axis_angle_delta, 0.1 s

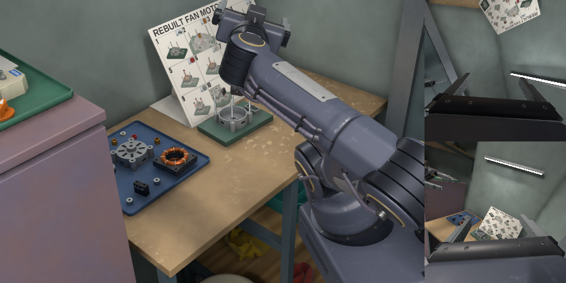R 347 -121 489, 55 83 -7, 78 -48 39, 110. L 261 287 460, 93 -37 -7, 37 88 30, 110. Base. Camera -668 588 857, 80 -18 -58, -25 -97 -5

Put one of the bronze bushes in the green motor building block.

right position: 0.0 0.0 0.0
left position: 0.4 0.3 -0.5; rotation: 0.98 0.20 0.00 1.6
base: 0.0 0.0 0.0
